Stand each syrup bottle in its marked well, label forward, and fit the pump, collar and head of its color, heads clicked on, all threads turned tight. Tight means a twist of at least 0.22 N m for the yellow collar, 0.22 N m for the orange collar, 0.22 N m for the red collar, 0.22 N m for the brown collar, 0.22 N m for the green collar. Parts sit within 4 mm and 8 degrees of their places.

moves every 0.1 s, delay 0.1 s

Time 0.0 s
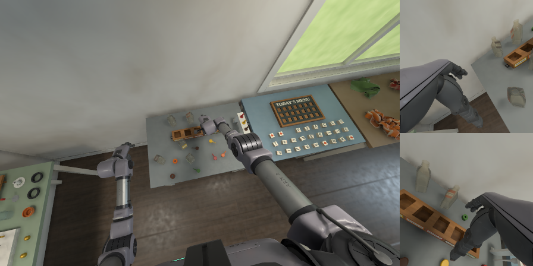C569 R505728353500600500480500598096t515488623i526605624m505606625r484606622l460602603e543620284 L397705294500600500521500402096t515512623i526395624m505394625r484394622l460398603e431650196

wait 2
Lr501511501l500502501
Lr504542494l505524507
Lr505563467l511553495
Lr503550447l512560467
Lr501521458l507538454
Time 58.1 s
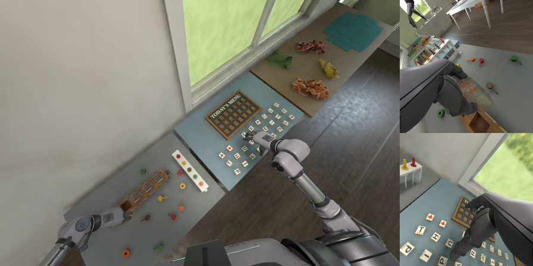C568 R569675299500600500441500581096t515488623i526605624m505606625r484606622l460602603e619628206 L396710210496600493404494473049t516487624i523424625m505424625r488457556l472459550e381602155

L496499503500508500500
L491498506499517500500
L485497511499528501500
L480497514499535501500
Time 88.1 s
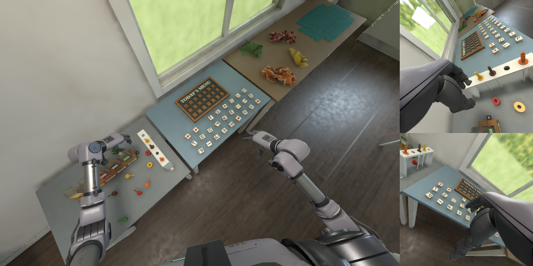C569 R573673298500600500440500580096t515488623i526605624m505606625r484606622l460602603e623625206 L402687303501600502442502419032t515477625i523430625m505430625r489460566l473462559e418641211

L560520512498516501500
L540521508499512501500
L519517503499507500500
L504509501500503500500
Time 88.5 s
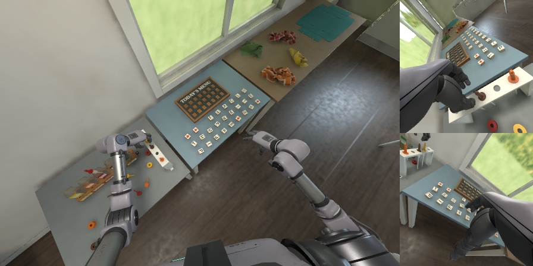C568 R573672298500600500440500580096t515488623i526605624m505606625r484606622l460602603e623625206 L423695307500600500427500432032t515477625i523430625m505430625r489460566l473462559e433645219

hold
L500501500
hold
hold
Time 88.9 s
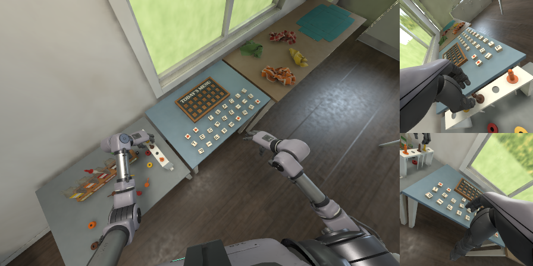C569 R573673298500600500440500580096t515488623i526605624m505606625r484606622l460602603e623625206 L423696308500600500426500433032t515477625i523430625m505430625r489460566l473462559e433644219

hold
hold
L499499499
hold
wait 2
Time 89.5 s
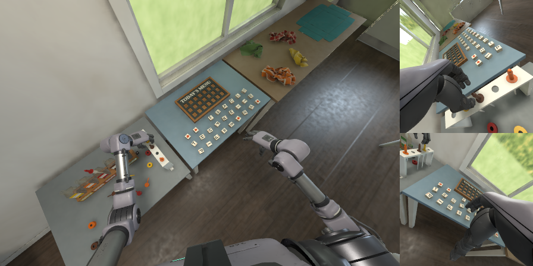C569 R573673298500600500440500580096t515488623i526605624m505606625r484606622l460602603e623625206 L423696307500600500426500433032t515477625i523430625m505430625r489460566l473462559e433645219

L500505501t500498500i500501500m500502500
L500511501t500495500i500504500m500505500
L501516501t500495500
L501518500t500495500i500504500m500505500
L500519500t500495500i500504500m500505500
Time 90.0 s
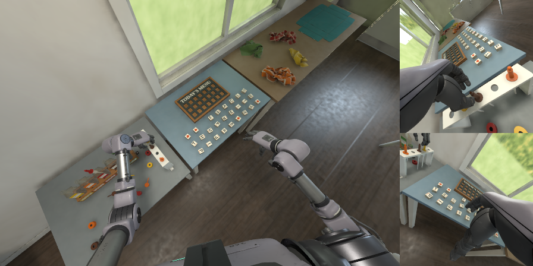C569 R573673298500600500440500580096t515488623i526605624m505606625r484606622l460602603e623625206 L423701308500600500426500433024t515472625i522433625m505434625r489460566l473462559e434644220

L500518500t500496500i500504500m500505500
L500515500t500495500i500504500m500505500
L500510500t500495500i500504500m500505500
L500505500t500495500i500505500m500505500
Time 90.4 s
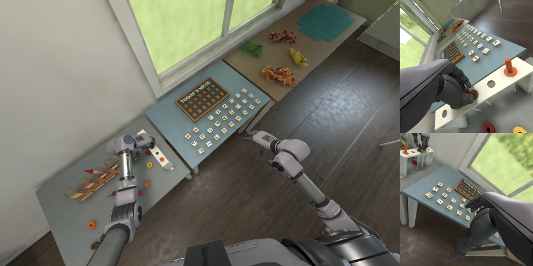C569 R573673298500600500440500580096t515488623i526605624m505606625r484606622l460602603e623625206 L423707308500600500426500433013t515466625i522438625m505440625r489460566l473462559e434644221

Lt500495500i500505500m500505500
Lt500497500i500505500m500505500
Lt500500499i500500499m500506500
L500501500t500493498i500503499m500502499
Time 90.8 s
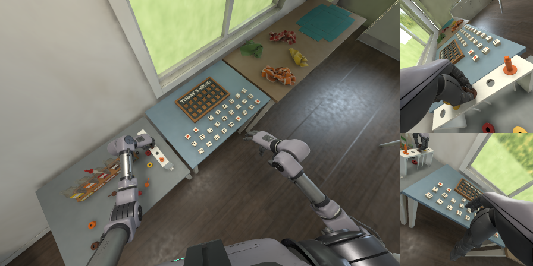C569 R573673298500600500440500580096t515488623i526605624m505606625r484606622l460602603e623625206 L423708308500600500426500433006t515464625i521442626m505445626r489460566l473462559e434644221

L500500500t501487495i500505498m500503497r500500497l500500498
L500494500
L500485500t501489496r500500497l500500497
L500469500t501491497i499506498m500504498r500500497
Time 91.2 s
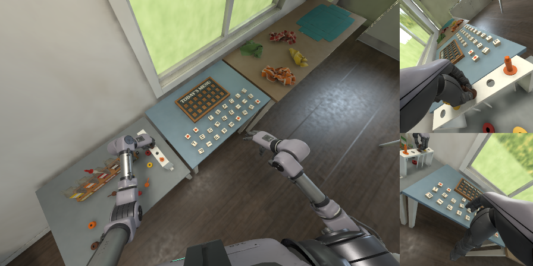C569 R573673298500600500440500580096t515488623i526605624m505606625r484606622l460602603e623625206 L423707308500600500426500433004t515462624i521441625m505446625r489460563l473462557e434644221

L500454501l500500498
L500443501t501490497i499507498r500500497l500500498
L499438500t501489497i499508498m500505498r500499497l500500498
L499436500t501487496i499509497m500506497l500499498
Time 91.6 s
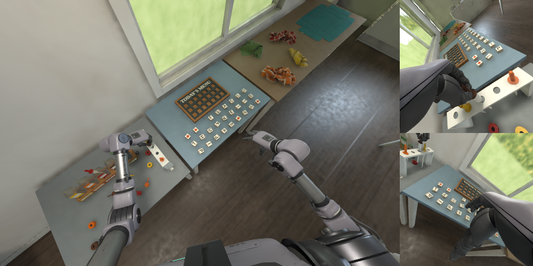C569 R573673298500600500440500580096t515488623i526605624m505606625r484606622l460602603e623625206 L423687308499600501426500433004t515462624i521441626m505446625r489460560l473462555e432644219

L498439499r500499497l500499498
L491448497499498499500t502486495r500499498l500499498
L479457493499495499500
L461471486500491499500r500499499l500499499
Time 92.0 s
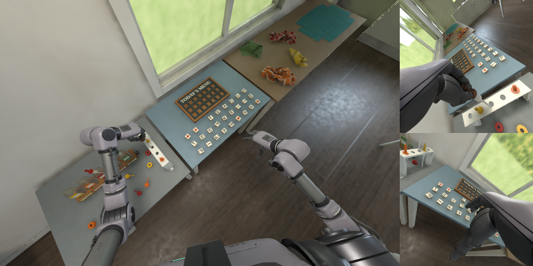C568 R573673298500600500440500580096t515488623i526605624m505606625r484606622l460602603e623625206 L421664307500600500427500432003t515462624i521442626m505447625r488458557l473461552e423641220

L447481481500488499500
L440489478500488499500t502488496m500504498r500499499l500499499
L439491478501488499500t501491497i499507497m500502499
L437493477501487499500t501490497
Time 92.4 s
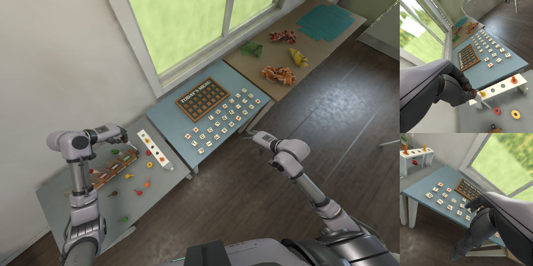C569 R573672298500600500440500580096t515488623i526605624m505606625r484606622l460602603e624625206 L400656299501600501439501421003t515462624i521442626m505447624r488457556l472460551e398630204

L438494478501487499500t501491497
L438494478501487500500
L437495477501487500500
L438502477501488500500
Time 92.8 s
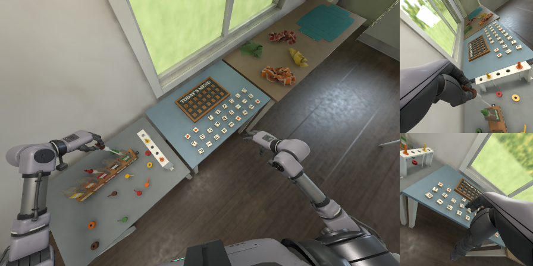C569 R573673298500600500440500580096t515488623i526605624m505606625r484606622l460602603e623625206 L374654290501600502454502411003t515462624i521441625m505447625r488457556l472460551e380610189

L443509480501488500500
L462514487501491500500
L482514494500495500500
L495510498t502489496i499509497
